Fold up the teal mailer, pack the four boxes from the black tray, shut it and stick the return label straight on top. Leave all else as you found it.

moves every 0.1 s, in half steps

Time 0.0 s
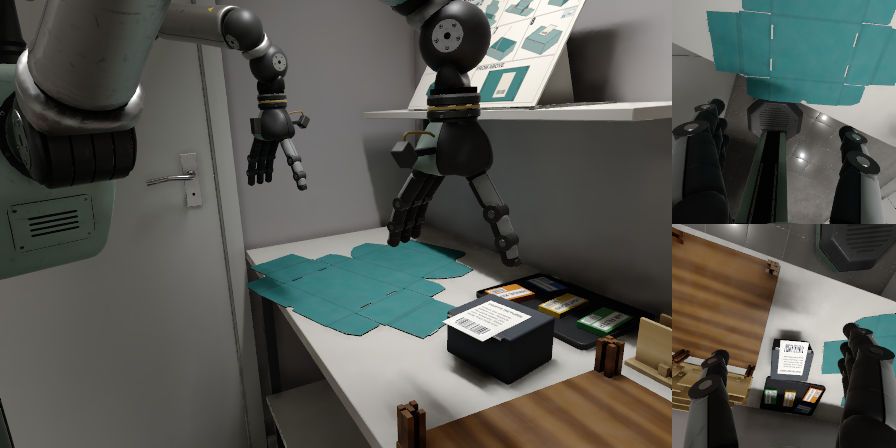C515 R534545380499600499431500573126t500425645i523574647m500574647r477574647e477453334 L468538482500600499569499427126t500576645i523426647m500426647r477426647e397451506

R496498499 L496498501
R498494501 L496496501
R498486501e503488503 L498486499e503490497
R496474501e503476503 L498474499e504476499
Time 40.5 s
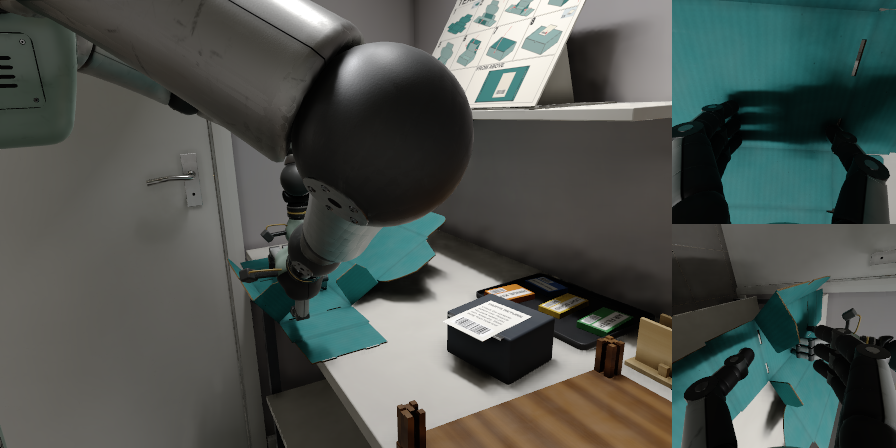C515 R474580434475555579483417553069t500456645i523543647m500543647r477543647e506506312 L477598493501600499461502592100t500559646i523441646m500441646r477442646e415490512

R497512461504534501500
R498512463504534501500
R497514461504536501500
R497514461504536499500
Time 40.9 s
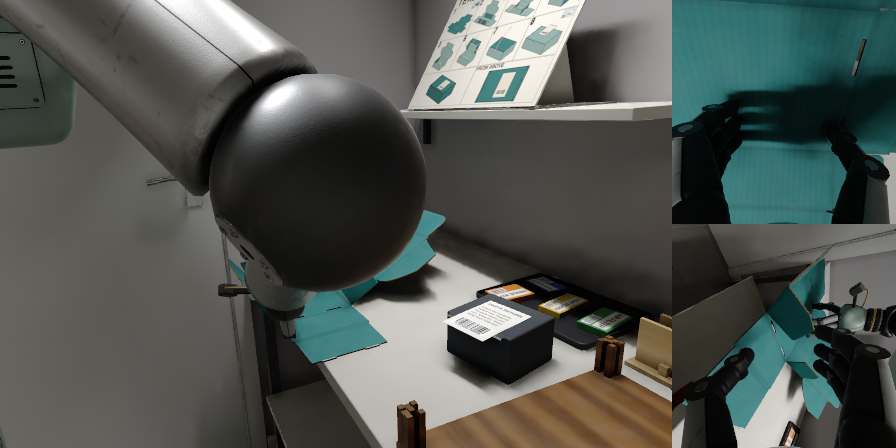C515 R474583426496553585497415553069t500456645i523543647m500543647r477543647e498511300 L477598493501600499461502592100t500559646i523442646m500441646r477442646e415490511

R499512461504536499500
R499514463504536499500
R499522463504536499500
R502542472506530500500e458540500
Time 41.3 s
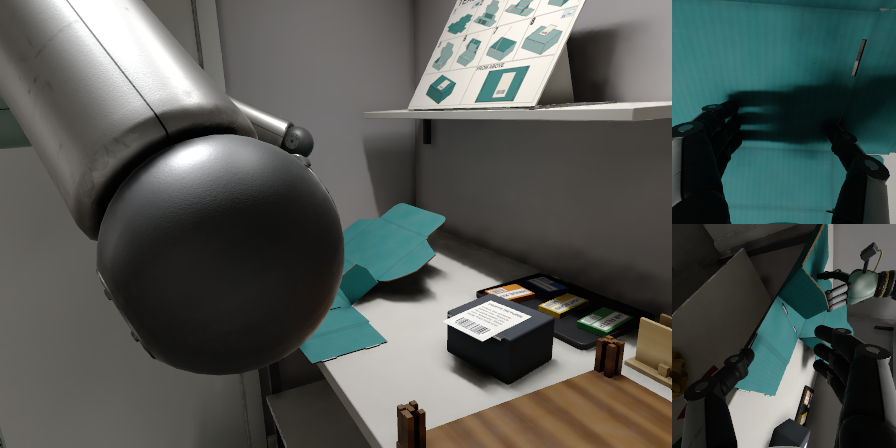C515 R475587418519551584511414550069t500456645i523543647m500543647r477543647e488516294 L477598493501600499461501592100t500559646i523442646m500441646r477442646e416490511

R510572485508524498500e462546519
R512570492508516498500e469542522
R505536496
hold
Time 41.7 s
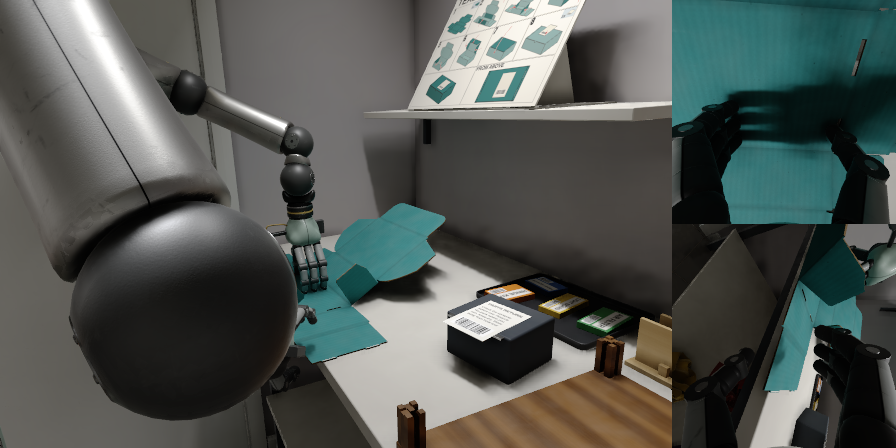C515 R477598416527547584514412545069t500456645i523543647m500543647r477543647e482524297 L477598493501600499461502592100t500559646i523441646m500441646r477442646e415490512

hold
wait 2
R499500502
hold
R499500502
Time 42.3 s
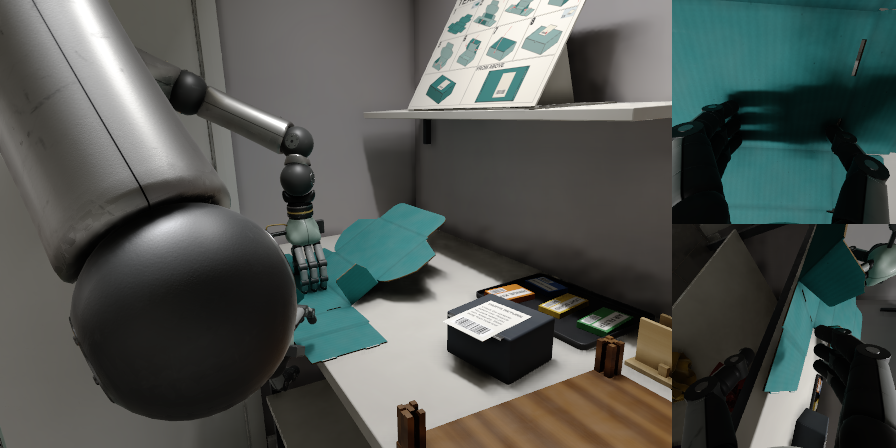C515 R477598416527547584514412545069t500456645i523543647m500543647r477543647e482524297 L477598493501600499461502592100t500559646i523441646m500441646r477442646e415490512

hold
hold
hold
R524498510
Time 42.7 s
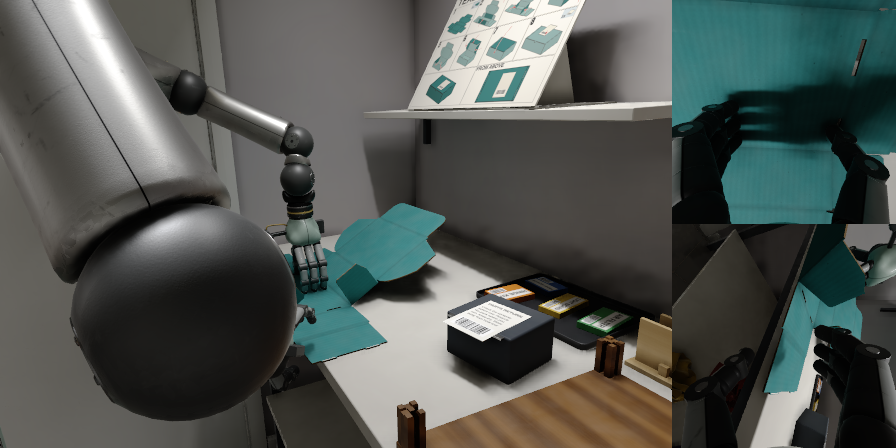C515 R477598417527547584515412545069t500456645i523543647m500543647r477543647e482524297 L477598493501600499461502592100t500559646i523442646m500441646r477442646e415490512

R545492520500498500500
R534462517496492501500
R514430513492486502500
R505410526488478503500
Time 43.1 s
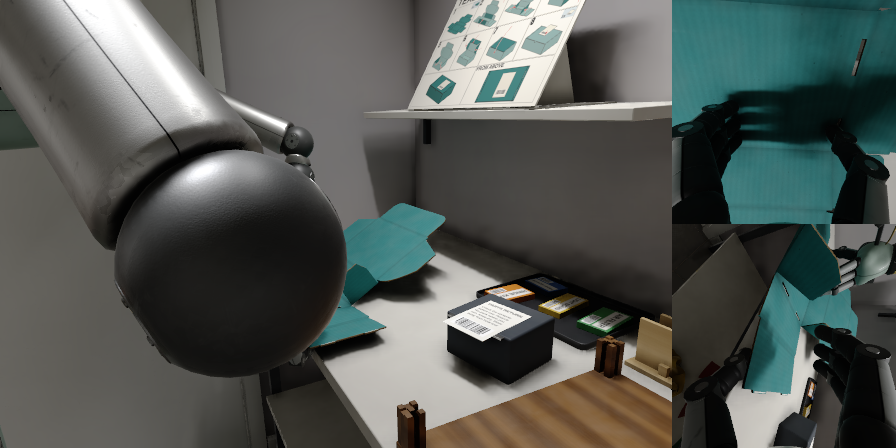C515 R483588420520550584512414549070t500455645i523543647m500543647r477543647e488518296 L477598493501600499461502592100t500559646i523441646m500441646r477442646e415490512

R504406541484472503500e565436508
R500422544486474502500t500501499e559448524
R493446542488478501500
R491458540490480501500
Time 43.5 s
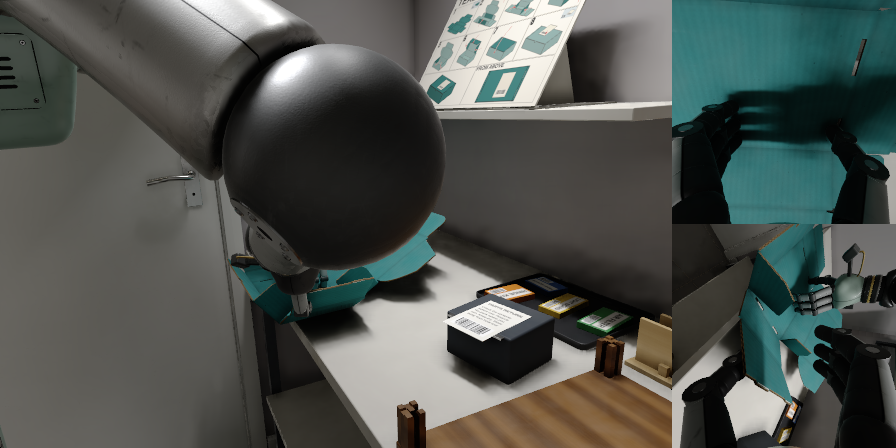C515 R482574429505559581503419559071t500454645i523543647m500543647r477543647e500508300 L477598493501600499461502592100t500559646i523442646m500441646r477442646e415490512

R490458543492480500500
R487462548492480500500t500502500
R484470551490482501500
R483474555489482499500t500503500
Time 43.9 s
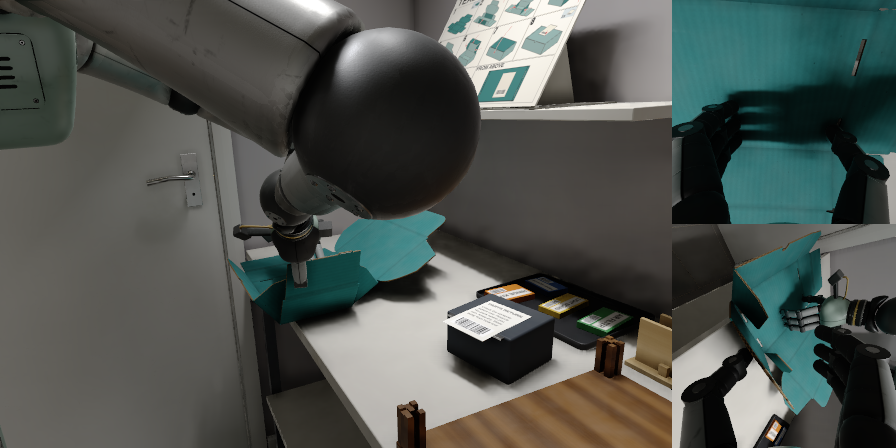C515 R479566439494564577494423564071t500454644i523543647m500543647r477543647e507505310 L477598493501600499461501592100t500559646i523442646m500441646r477442646e415490512

R483476555491482498500
R482484551494482500500
R480490552496482501500e518492568
R478492552498482501500e513492567
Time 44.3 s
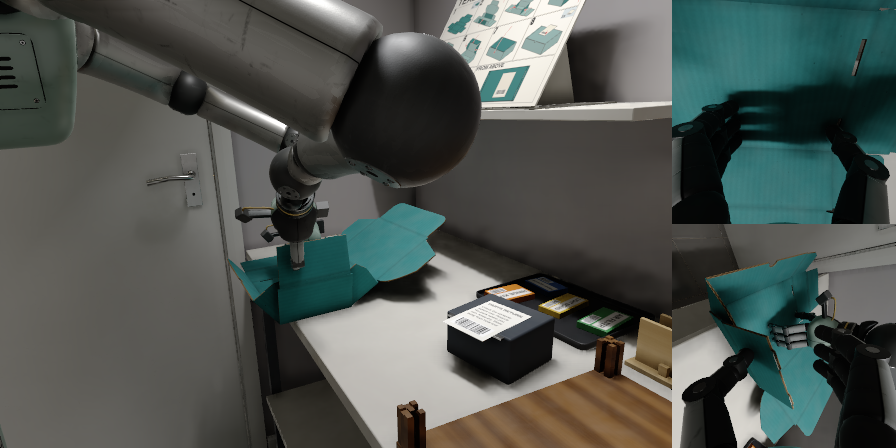C515 R475563451484567572485426565070t500455644i523543647m500543647r477543647e511503326 L477598493501600499461502592100t500559646i523442646m500441646r477442646e415490512

R476496555500480500500t500502501e508496569
R468508570500474500500
R467520579500472500500
R484512546500482500500
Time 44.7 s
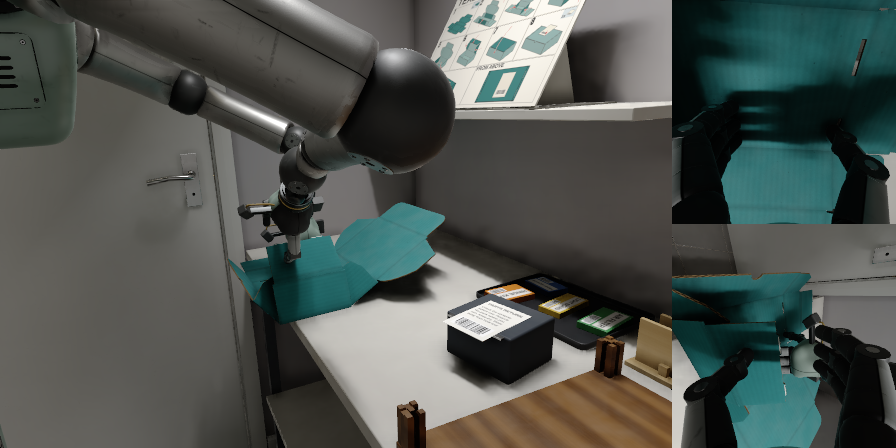C515 R468566465471567568473426561070t500455645i523543647m500543647r477543647e512504343 L477598493501600499461502592100t500559646i523441646m500441646r477442646e415490512

R504498505
R518492470495498497500t500502500
R523492452493500496500 Lt500499500
R526492447491500496500 Li500502501m500502501r500502501
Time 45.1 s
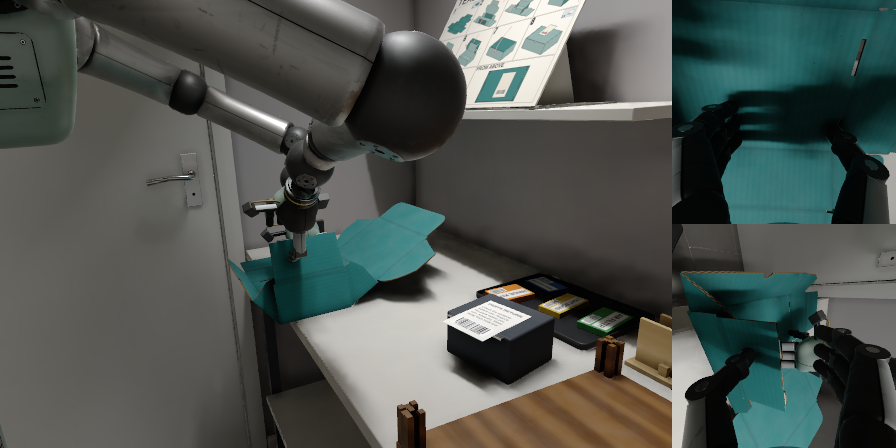C515 R472564458471570565471429564068t500457645i523543647m500543647r477543647e514501341 L477598493501600499461501592100t500559646i523441646m500441646r477441646e415490512

R524494447491500496500
R524502447490500495500t500499500e514472469
R524514447488500495500e511478472
R524520447488500495500 Lt500498500
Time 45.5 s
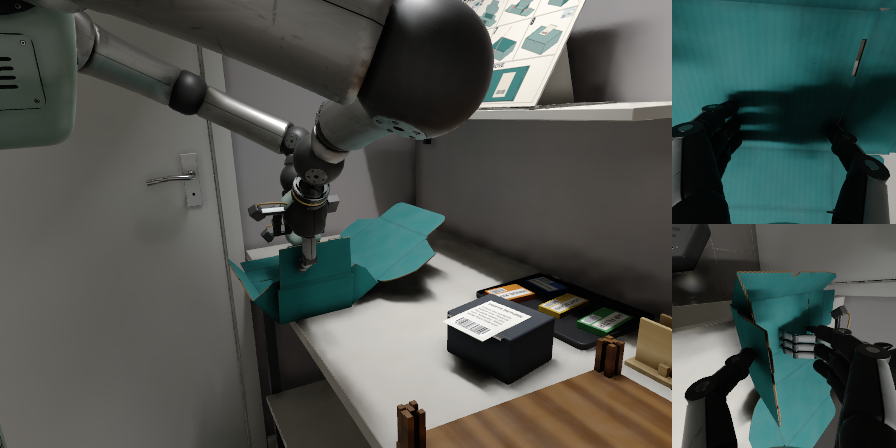C515 R478566446474576559469436570068t500457645i523543647m500543647r477543647e516496334 L477598493501600499461502592100t500559645i523441646m500441646r477441646e415490512

R525522449490500495500t500499500
R526530453490500495500t500499500
R526538459489500497500 L493518498
R528544461489500497500 L492496500
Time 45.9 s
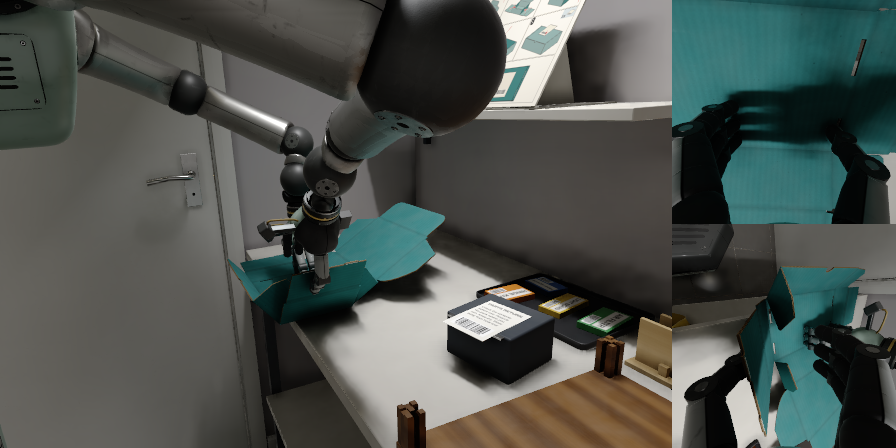C515 R483573436476582553467442574069t500456645i523543647m500543647r477543647e516495328 L477598493501600499461501592100t500559645i523441647m500441647r477441647e415490512

R525540464490500495500 L490474503t500499500i500501500m500501500r500501500
R514524475 L494472502t500502500
R501506489498500499500 L498484499
hold
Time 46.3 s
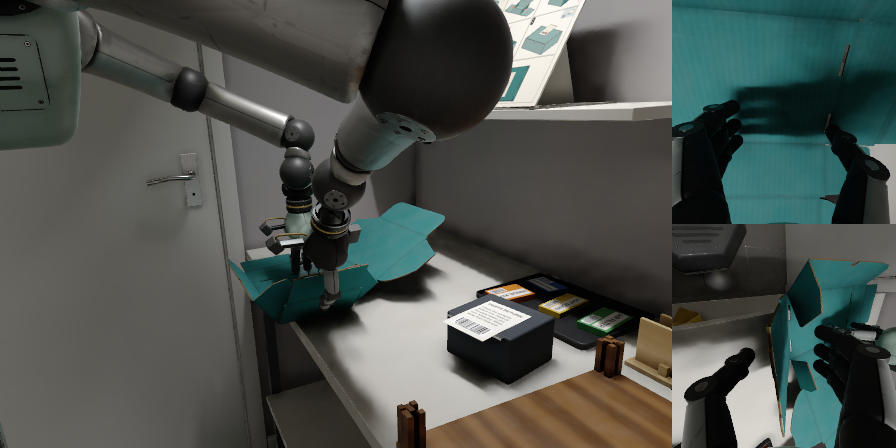C515 R486578432478584550465446577069t500456645i523543647m500543647r477543647e515496325 L476594494499600502461498592099t500559645i523442646m500442647r477442647e415488513

hold
L498500501
hold
hold
L496500501
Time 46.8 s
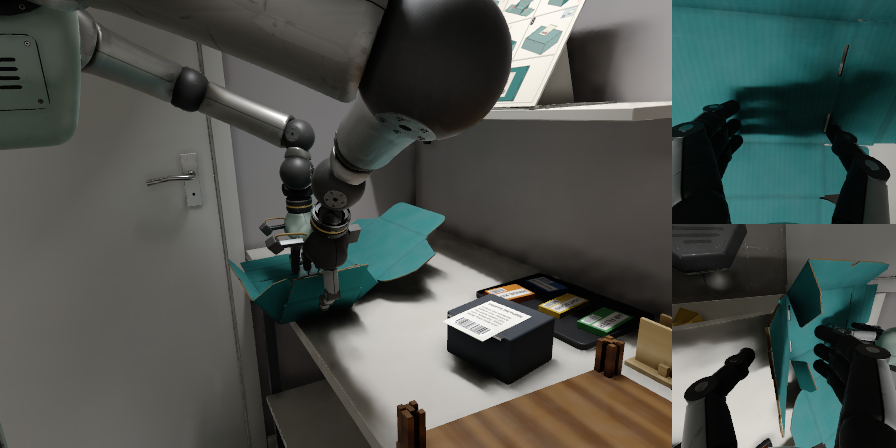C515 R486578432478584549466446577069t500456645i523543647m500543647r477543647e515496325 L476594494499600503461497592100t500560645i523442646m500442646r477442646e416488512

hold
hold
hold
Rt500519500i500489500m500489500r500489500
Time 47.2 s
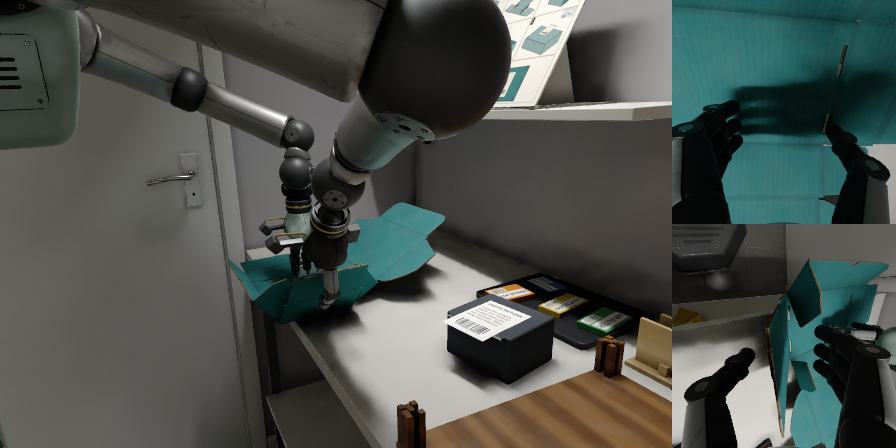C515 R486578432478584549465446577069t500456645i523543647m500543647r477543647e515496325 L476595494499600503461497592100t500560645i523442646m500442646r477442646e415488512

Rt500516501i500491501m500491501r500491501
Rt500516501i500491501m500491501r500491501
Rt500515500i500491501m500491501r500491501
Rt500516499i500491500m500491500r500491500
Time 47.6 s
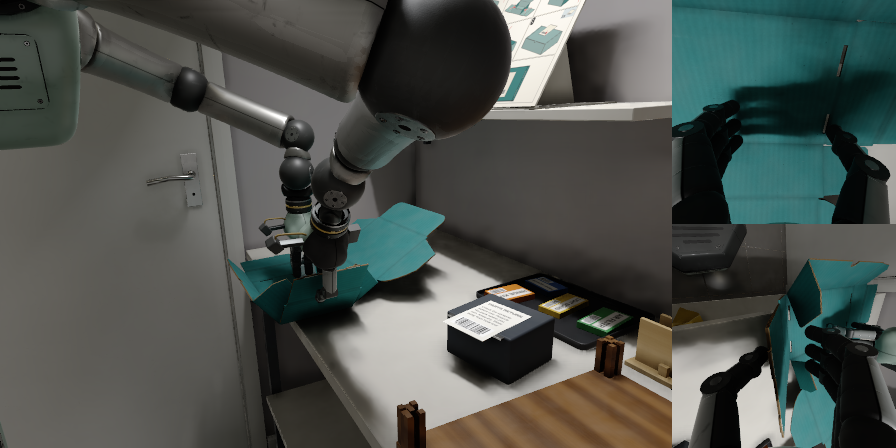C515 R486578432478584549466446577038t500475646i523531648m500531648r477531648e515496325 L476595494499600503461497592100t500560645i523442646m500442646r477442646e415488512

Rt500516498i500490500m500490500r500490500
Rt500516497i500490499m500490499r500490499
Ri500490499m500490499r500490499
Ri500490499m500490499r500490499
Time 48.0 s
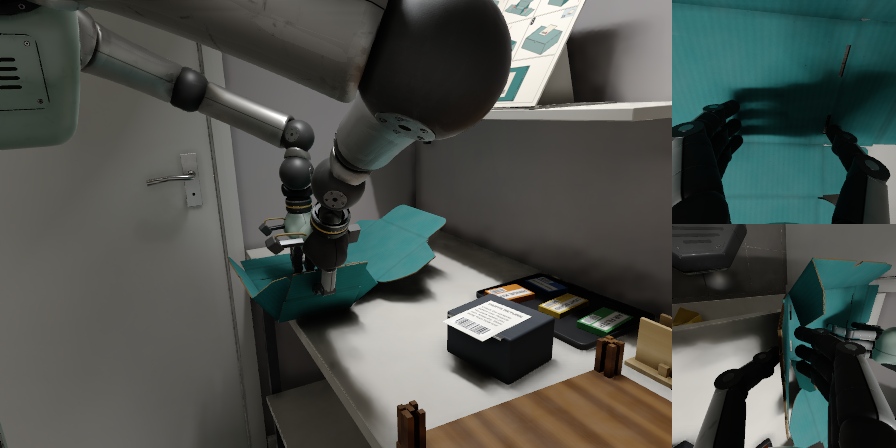C515 R486578432478584549466446577010t500491644i523519647m500519647r477519647e515496325 L476595494499600503461497592100t500560645i523442646m500442646r477442646e415488512

Ri500491499m500491499r500491499
Ri500490498m500490498r500490498
Ri500490498m500490498r500490498
Ri500490498m500492498r500492498
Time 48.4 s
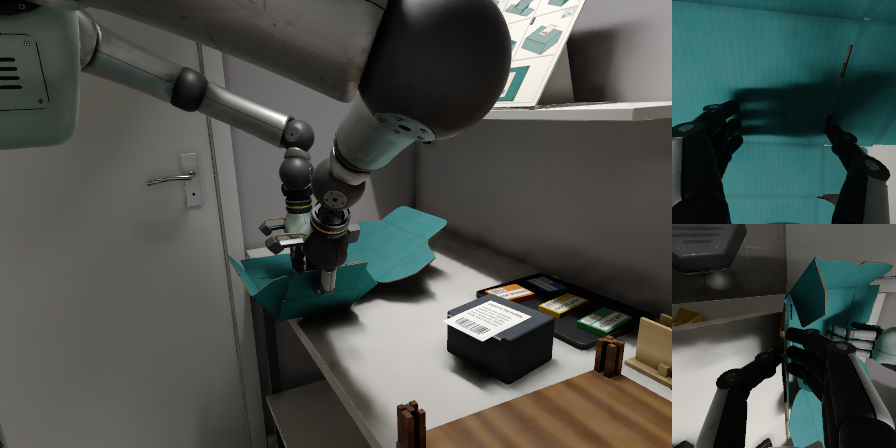C515 R486578432478584549466446577000t500492644i523510646m500510646r477509646e515496325 L476595494499600503461497592100t500560645i523442646m500442646r477442646e415488512

Rt500503499i500490497m500490497r500492498
Rt500505499i500489496m500490497r500490497
R497498497t500508497i500488494m500489496r500490496
Rt500511496i500487494m500488495r500489495
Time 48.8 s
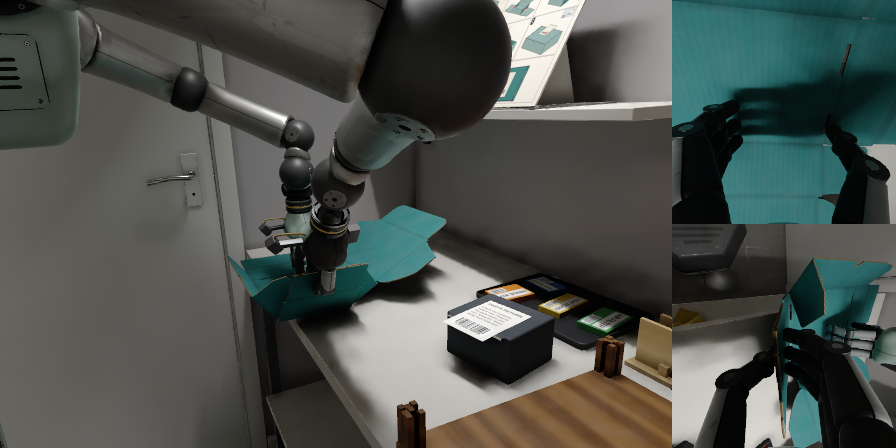C515 R486578432478584549466446577000t500490645i523506645m500506645r477505645e515496325 L476595494499600503461497592100t500560645i523442646m500442646r477442646e415488512

Rt500515494i500487494m500488494r500489494
hold
R499498498
R503498495 L499500498500498500500t500497499i500504500m500504500r500504500
R511498486500498500500 L501502498500496500500t500493499i500508500m500507500r500507500
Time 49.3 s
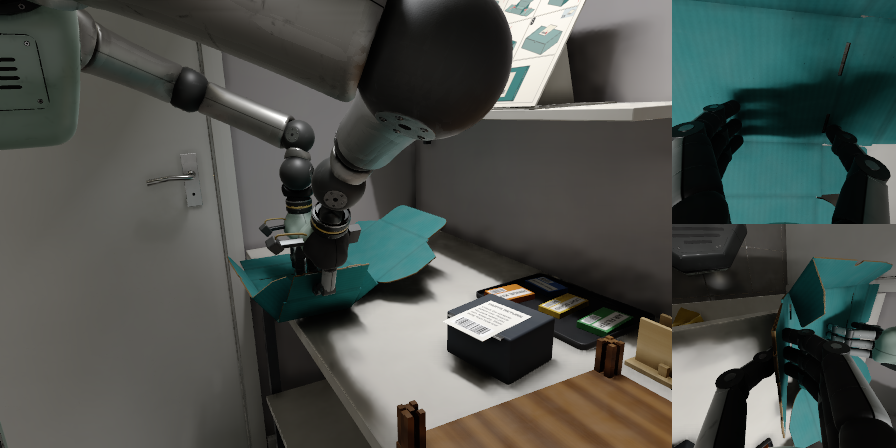C515 R487578431478584549465446577000t500490645i523506645m500505645r477504645e515495325 L476595494499600502460497591097t500558645i523444646m500444646r477444646e415488512

R523498472500494500500 L508502485500494500500t500490499i500510500m500510500r500510500e518500491
R538498458500492500500 L518500461500492500500t500490500i500511500m500511500r500511500
R547498447500490500500e501476460 L527498442500490500500t500492500i500506500m500505500r500505500
R553498441502490499500e501470460 L528498433500490500500t500494500i500505500m500505500r500505500
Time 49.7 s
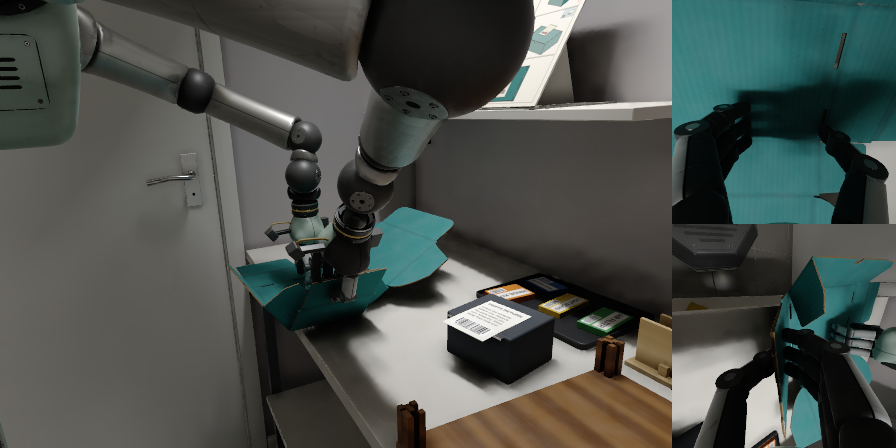C515 R495577422474584548461446574000t500490645i523505645m500505645r477505645e515492318 L481595485499600502454498589077t500549645i523455646m500454646r477454646e420489509

R555498440502490499500 L528498433502490499500t500503500i500502500m500502500r500502500
R550498444500490500500 L526498438502490499500t500495501i500507500m500507500r500507500
R540498457500490500500 L521498450499490498500t500501500i500501500m500502500r500502500
R525498472 L513498467t500497500
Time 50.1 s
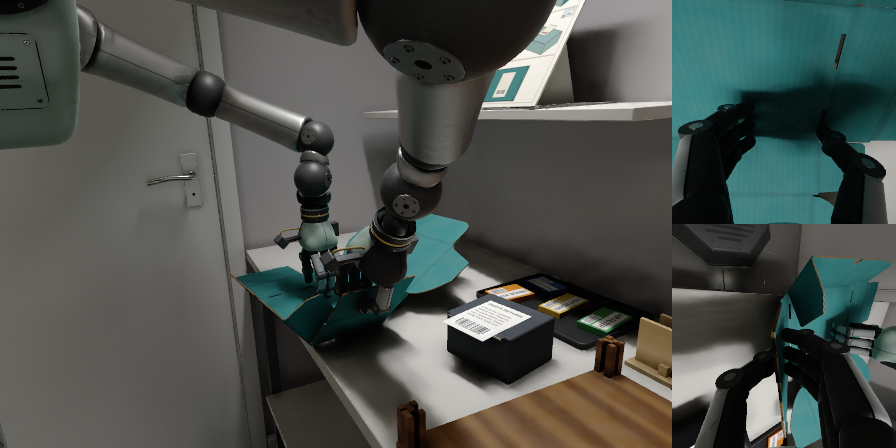C515 R506578411471584547456445571000t500490645i523505645m500505645r477505645e515487310 L486595473499600502447497585072t500547645i523459646m500458646r477458646e428492503

R512498484499498498500 L505500482500498500500t500496500i500501500m500502500r500501500
R505498494499498498500 Lt500488499i500505500m500506500r500505500
Lt500498500i500499500m500499500r500499500
R496498501 L498498501
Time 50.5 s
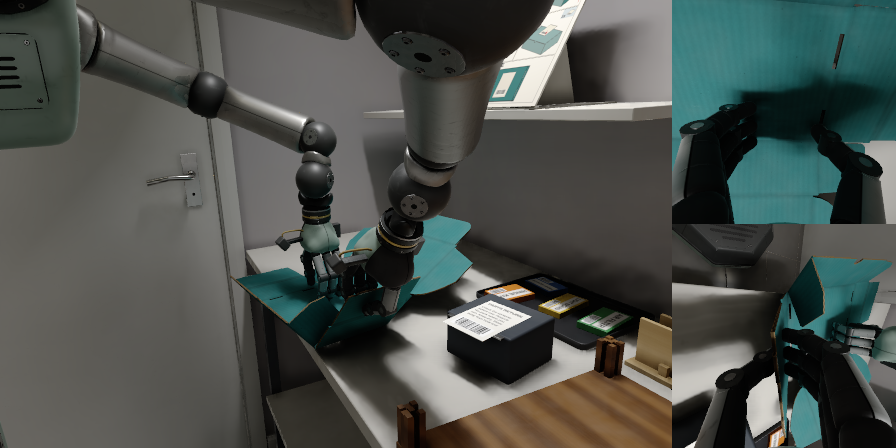C515 R507578409471584546455446571000t500490645i523505645m500505645r477505645e515486309 L487595472499600503447497585062t500541645i523460646m500461646r477460646e429492501

hold
hold
Rt500489500i500508501m500508501r500508501
Rt500487500i500507500m500507500r500507500
Ri500507500m500507500r500507500
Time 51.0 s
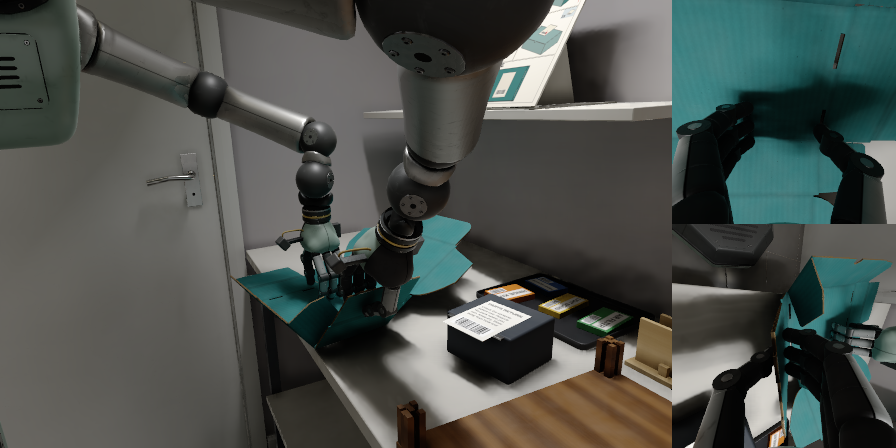C515 R507577409471584546455446571002t500487645i523508645m500507645r477507645e515486309 L487595471499600502447497585069t500544645i523457646m500457646r477457646e429492501

Rt500485500i500509501m500509501r500509501
Rt500484501i500510502m500510502r500510502
Rt500483500i500510502m500510502r500511502
Rt500483499i500510501m500510501r500511501
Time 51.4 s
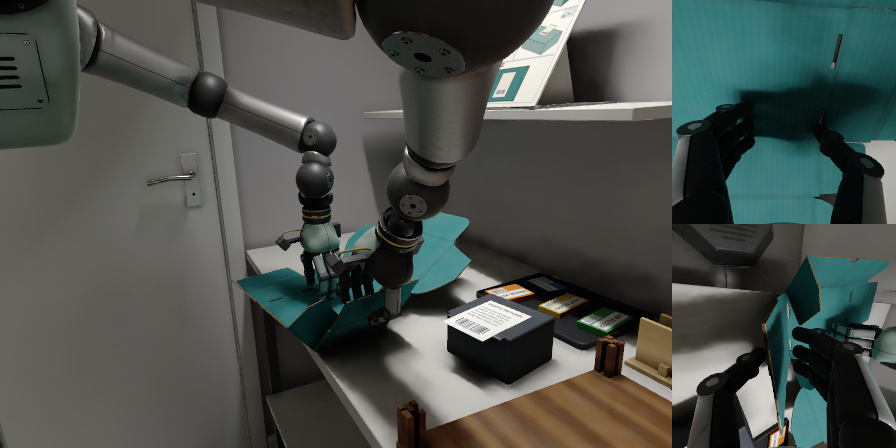C515 R507577409471584546455446571033t500468646i523520647m500519647r477519646e515486309 L487595471499600502447497585069t500544645i523457646m500457646r477457646e429492501

Ri500510500m500510500r500511501
Ri500509500m500510500r500510500
Rt500496500i500510500m500510500r500511500
Ri500510500m500510500r500510500
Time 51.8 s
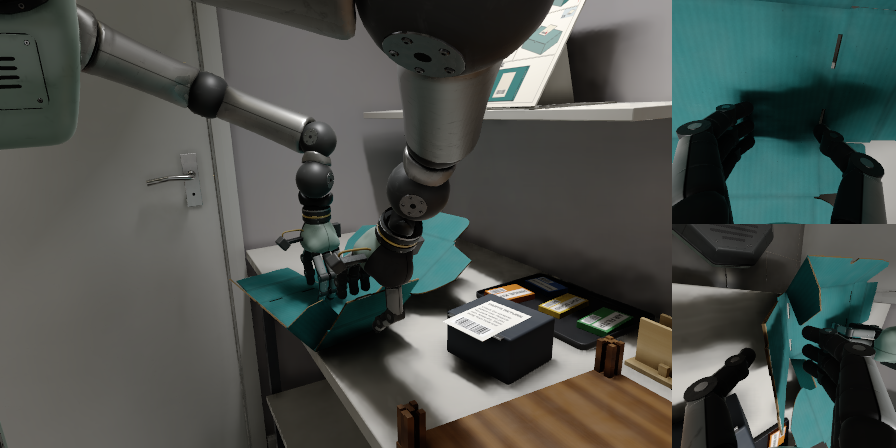C515 R507577409471584546455446571056t500457645i523530647m500530647r477531647e515486309 L487595471499600502447497585069t500544645i523457646m500457646r477457646e429492501

Ri500510500m500510500r500511500
R499492498t500504500i500505499m500505499r500504499 L498500499
R508458485496500499500t500501500i500506499m500506499r500505499 L493510496500498500500
R515426473494496495500t500499500m500505500r500504500 L490520493
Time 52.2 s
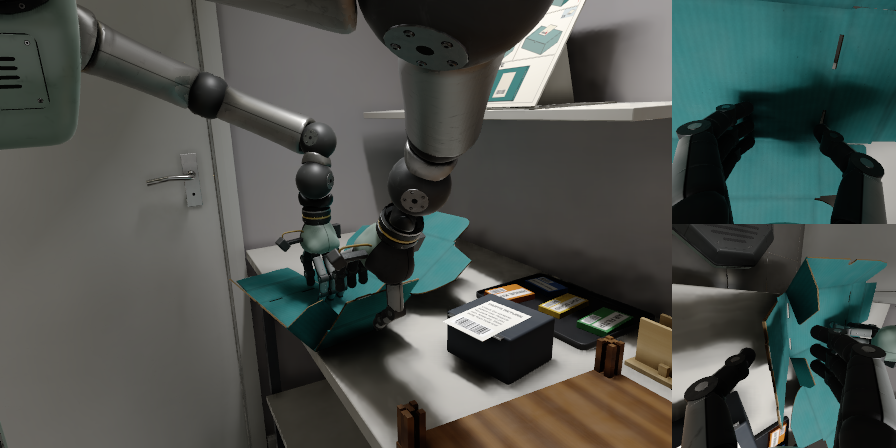C515 R508574408471585545455447571064t500457645i523539647m500539647r477539646e515484307 L487596471498600502447497585069t500544645i523457646m500457646r477457646e429493501

R505422480494486487500t500498500i500504500m500504500r500504500 L492522494
R488438495493478483500 L496522499
R479460512495474483500 L494522502
R473480521497472484500e517482537 Li500497501m500497501r500497501
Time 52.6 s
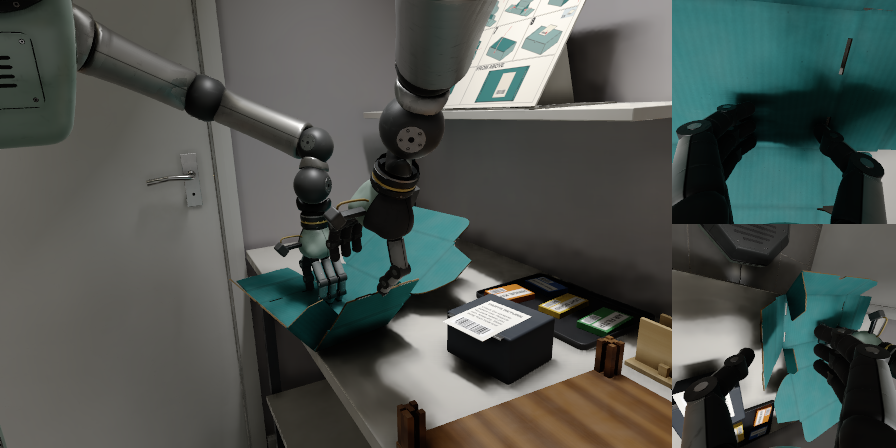C515 R506561406475589538440455566069t500456645i523542647m500543647r477543647e517477308 L486598470500600501446499584067t500544645i523459645m500459646r477459646e429494501

R471488523499470484500e516486539
R471490523499470484500 Li500497502m500496502r500496502
R471492521498468486500 Li500496502
R470498517497466488500 Lm500496502r500495502
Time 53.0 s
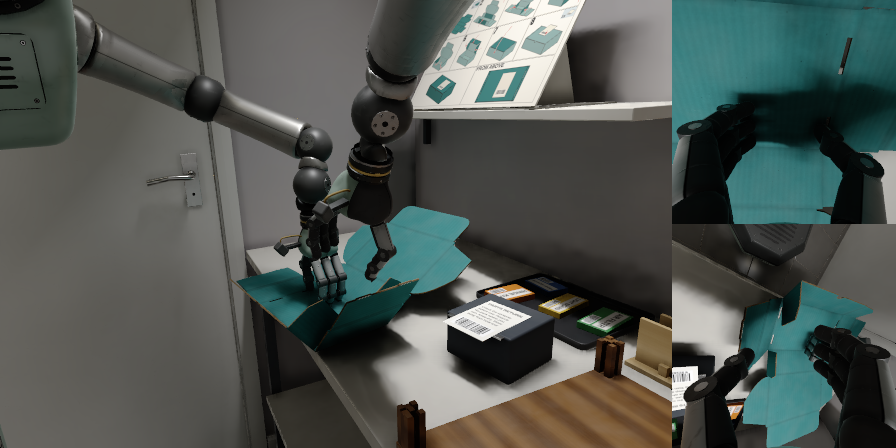C515 R500559410478592532421464549069t500456645i523542647m500543647r477543647e520475316 L486598470501600500447500585068t500544645i523459646m500459646r477459646e428494501

R469504515496466495500 L494520500m500495502
R473508514496466499500 Li500496501m500495501r500495501
R475510514494468500500 Lr500494501
R474512510494468500500 Li500495501m500495501
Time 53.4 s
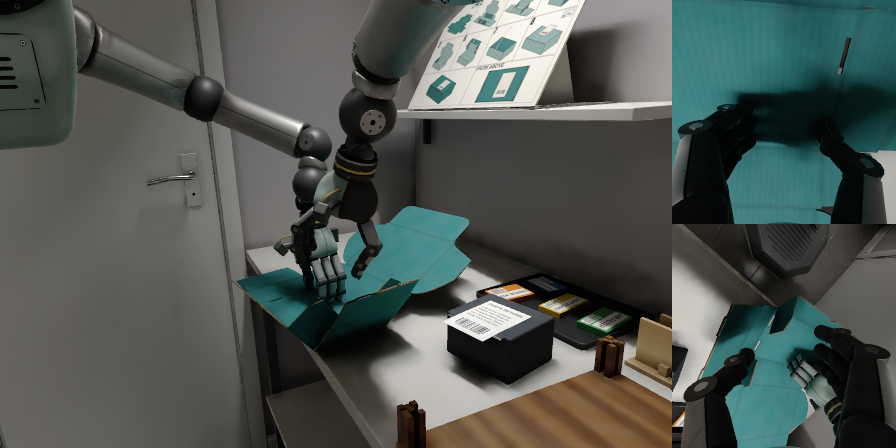C515 R494560413473594522410467528069t500456645i523542647m500543647r477543647e522475326 L486598471501600500447501585068t500544645i523458647m500458647r477459647e428494502

R474512510494466502500
R472512510494466502500 Lm500494501
R472512512496468501500 Li500495501r500494501
R472512512496466501500 Lr500493501
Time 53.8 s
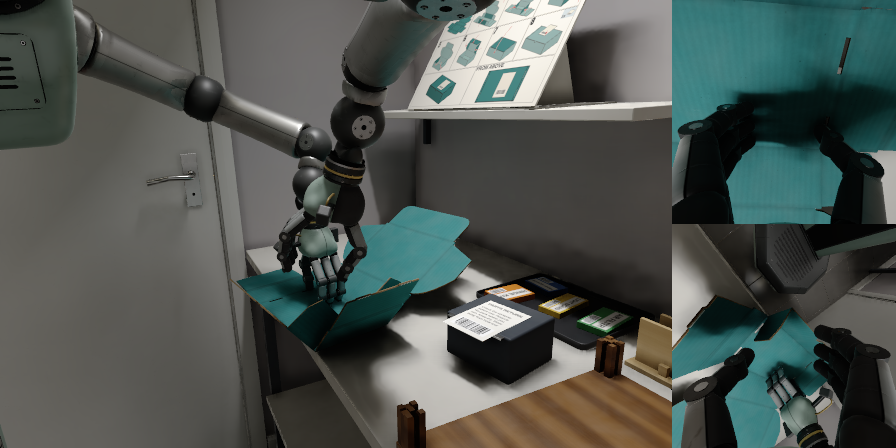C515 R488563415468594511406467506069t500456645i523542647m500543647r477543647e522475337 L486598471501600500447501585069t500544645i523458647m500458647r477458647e428494502

R474512510494466502500 Li500495501r500493500
R474512512494468500500e495492562
R472512512496468499500e494482566 Li500495501
R472512510496466501500e492478565 Lm500494501
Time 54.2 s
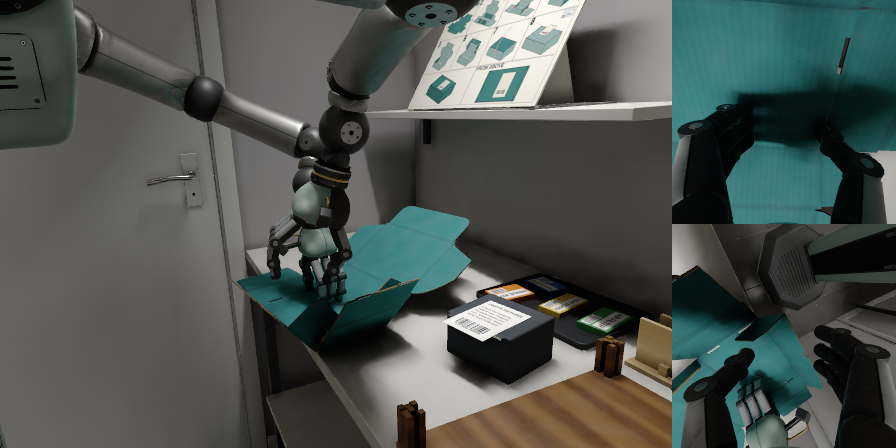C515 R482566418466594499407466483069t500456645i523542647m500543647r477543647e521473351 L486598471501600500447501585069t500544645i523457647m500458647r477456647e428494502

R474512510494466502500e487482564
R474514510494466502500
R474516512494468502500 Li500494501r500497501
R470524513496468501500e476498567 Lr500498501
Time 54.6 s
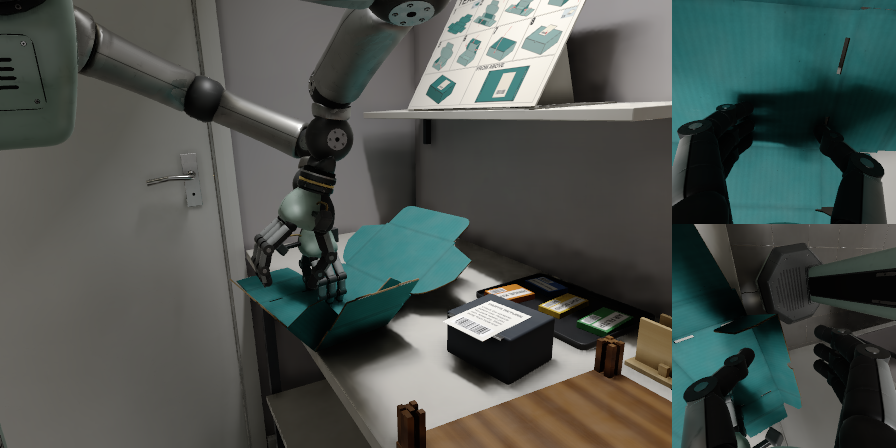C515 R477569419466593488414464464069t500456645i523542647m500543647r477543647e518472365 L486598471500600499447501585069t500544645i523457647m500458647r477454647e428494502

R475552514496474499500e470512567
R477580515498480499500e465540560 Lr500499501
R484594515500490500500e467554545 Lm500493500
R492592515 Lr500501500
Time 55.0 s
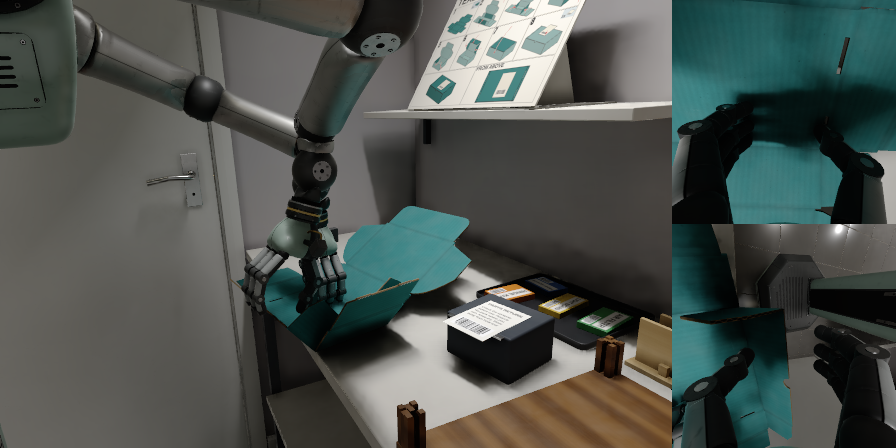C515 R471585423469593479422462450069t500456645i523543647m500543647r477543647e511478378 L486598471501600499447501585069t500544645i523457647m500457647r477454647e428494502

R508560514
R523526516
R537502520 Lr500502501
R541494526500500500500 Lm500496501
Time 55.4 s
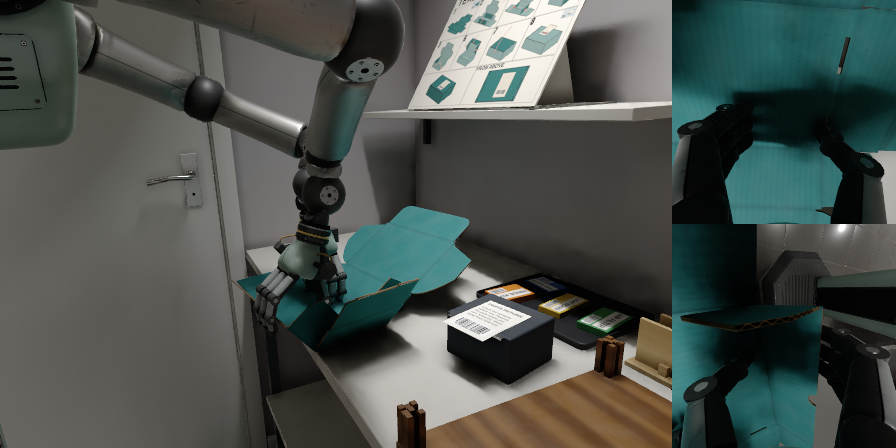C515 R475593427469593480422463450069t500456645i523543647m500543647r477543647e508483382 L486598471501600499447501585071t500544645i523458647m500456646r477455646e428494502

R541500527
R538512524 Lr500503501
R525526514 Li500493501
R509530504r500499500 Lm500497500r500503500
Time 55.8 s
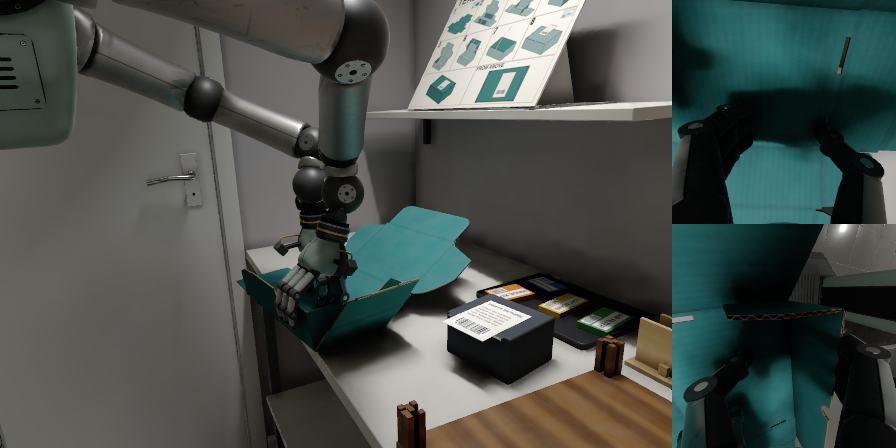C515 R483595432469593479422463450067t500458645i523544647m500543647r477544646e504483387 L486598471501600499447501585071t500544645i523458647m500456647r477455647e428494501

R499526496 Lr500504500
Rt500493501
Rt500490502 Li500492501r500504500
Rt500488502i500499500 Lm500497501r500505500
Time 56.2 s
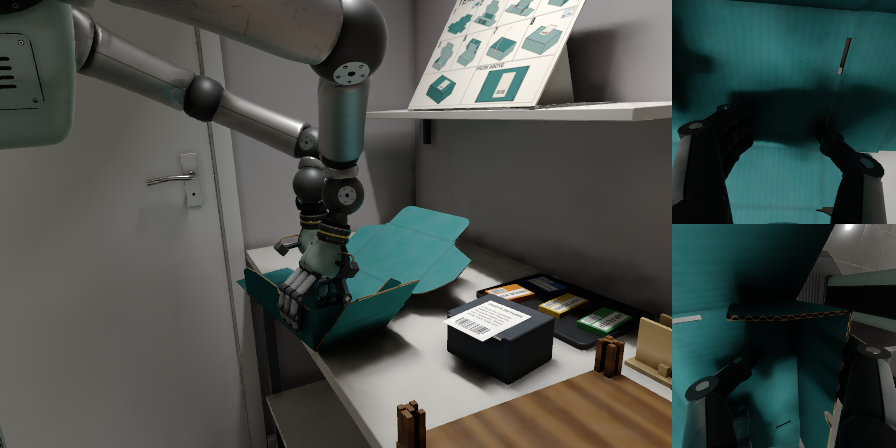C515 R484596433471594481421465449063t500463643i523544647m500543647r477543646e504484387 L486598471501600500447501585070t500544645i523458646m500456646r477455646e428494501

Rt500486502m500499500 L493514498
Rt500485502 L480480495505498503500i500491501m500498501
Rt500483502 L465446494500498500500
R491518492t500481502r500498500 L460436505490500493500i500501500m500502500r500499500
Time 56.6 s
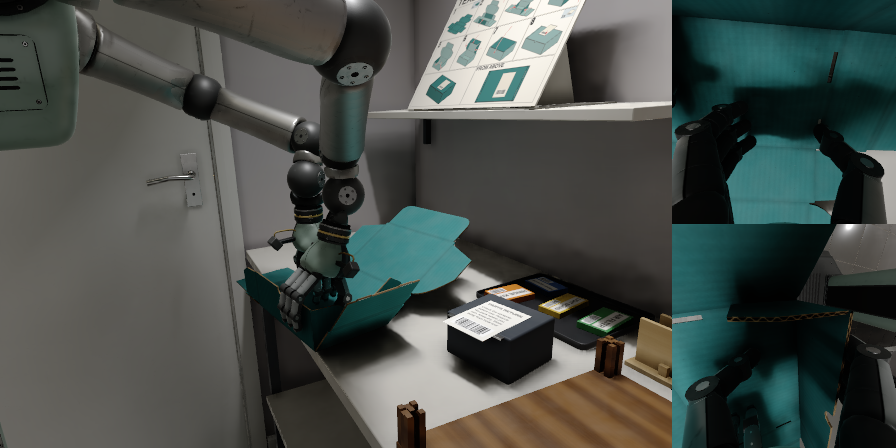C515 R484596433471594481421465449062t500464643i523543647m500543647r477543646e504483387 L482593470501600499446501584073t500544645i523450647m500454647r477460647e424492505

Rt500479502 L451456518477500486500i500506499m500503499r500498500e408478562
Rt500478502i500499500m500499500r500499500 L450476527472500483500r500497500e390484559
Rt500477502 L453486531472500481500r500498500e387488548
Rt500476501 L457490529472496481500i500502500
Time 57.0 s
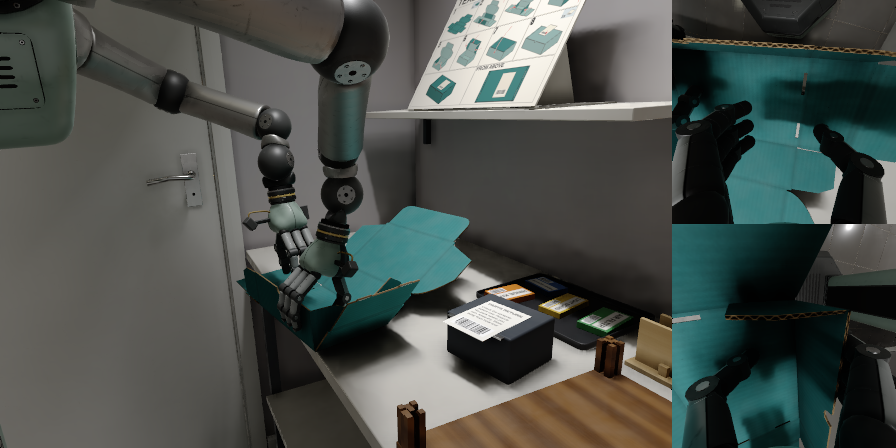C515 R484595433471594481421466449063t500462644i523543647m500543647r477542646e504483387 L472586475513597481448523582070t500544645i523456647m500457646r477458647e402488518

Rt500475501 L458490527472494481500
Rt500474500 L461492524473492479500
Rt500473500r500501500 L461494524473490479500
Rt500477500i500499500r500499500 L461494522475488478500
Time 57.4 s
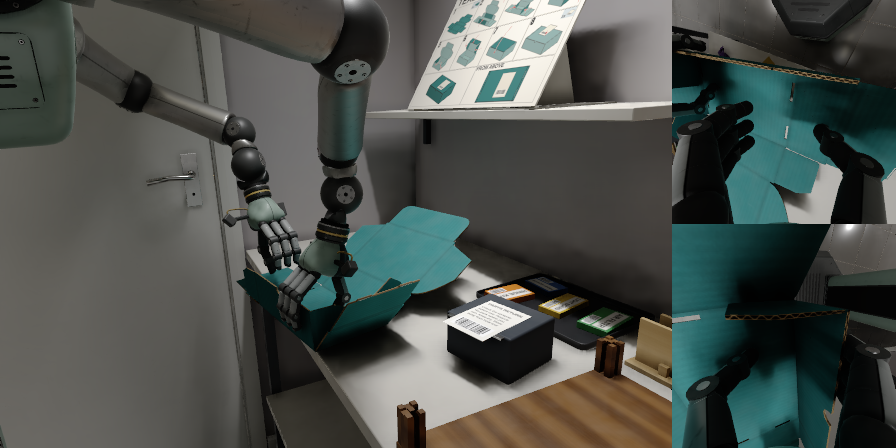C515 R483595433471594481421466449064t500461645i523543647m500543647r477542646e505483387 L463583480529588463448547572070t500544645i523457647m500457646r477457646e378486522

Rt500494501i500496500m500496500r500496500 L461494522475488478500
Rt500503500i500492500m500492500r500492500 L462494519475488480500
Rt500507499i500490499m500490499r500490499 L462494521475486480500
Rt500500501i500495500m500495500r500495500 L460494520475486480500
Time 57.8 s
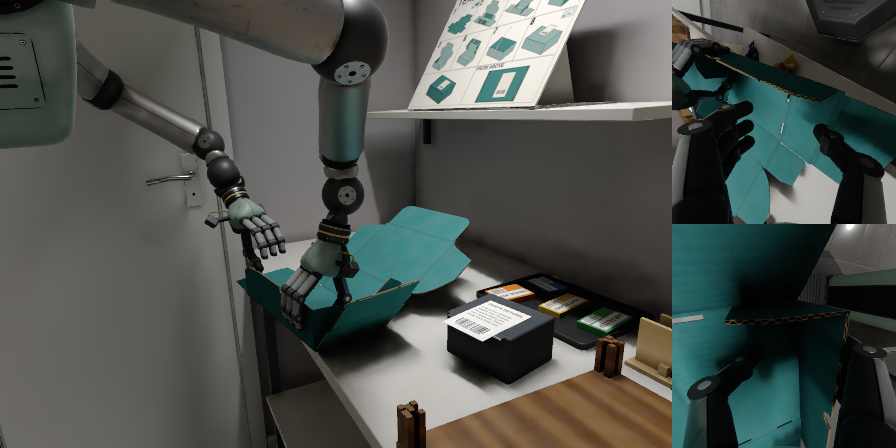C515 R484596433471594481421466449055t500465643i523539647m500539647r477539646e504483387 L456582485545575452451566556070t500544645i523457647m500457646r477457646e361483522

Rt500503500i500490499m500490499r500489499 L457494517475486478500
Rt500499502i500492500m500492500r500491500 L454494507476486476500
Rt500497502i500493500m500493500r500492500 L451494498477488478500
Rt500495502i500496500m500496500r500495500 L445496476477490478500
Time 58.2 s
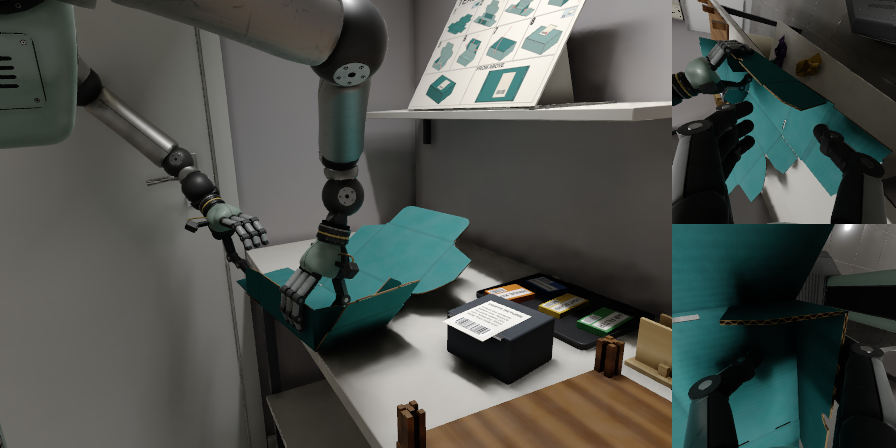C515 R484596433470594481421465449050t500467643i523535647m500535647r477535647e504484387 L445580487561556445458583538070t500544645i523457647m500457646r477457646e349481519

Rt500494502r500496500 L452496456479490477500
Rt500493502i500497500m500497500r500497500 L485500434484492482500
L522504425492496488500
L525504449
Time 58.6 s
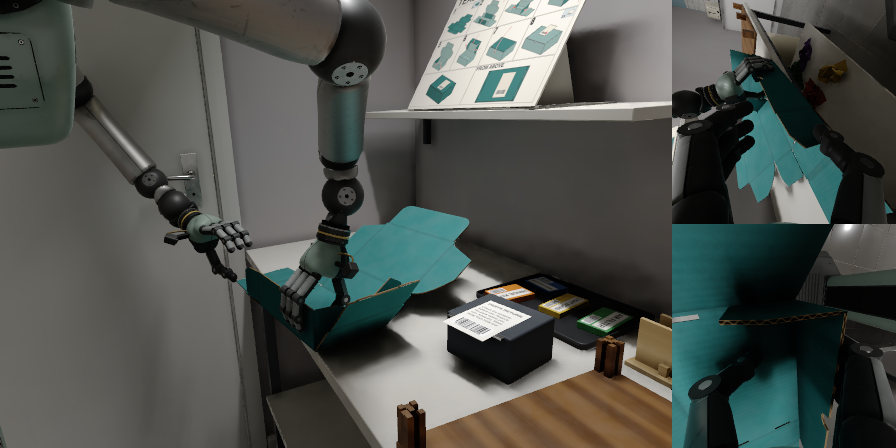C515 R483596433470594481421465449051t500467643i523535647m500535647r477535647e504484387 L441579477570542442468591526070t500544645i523457647m500457646r477457646e346484517

Rt500492502i500498500
Rm500497500
hold
Rm500498500r500497500 L504500501501502502500
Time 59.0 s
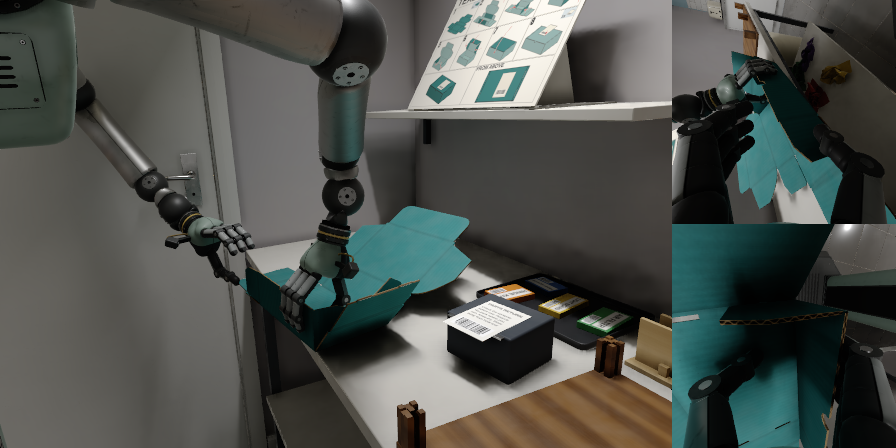C515 R484596433470594481421465449051t500467643i523536647m500536647r477536647e504484387 L443579473571540442469591526070t500544645i523457647m500457646r477457646e347485517

L527506515504512505500
L553510526509522508500
L569510522512528511500e573520516
L572508510512528511500e586518516
